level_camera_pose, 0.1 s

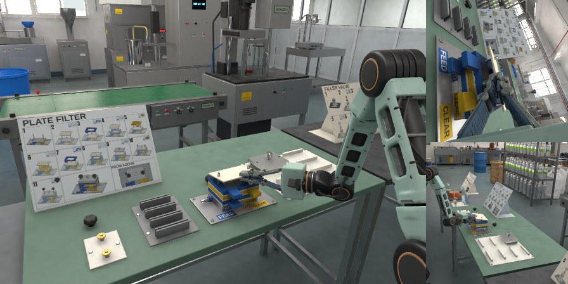R 117 464 836, -89 15 42, -9 -98 17, 3. Base. Camera 577, 1 39 92, 100 -2 0
R529616459411515542491402517003 B500500500

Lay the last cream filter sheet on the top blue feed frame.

R529618459411518542490403520000
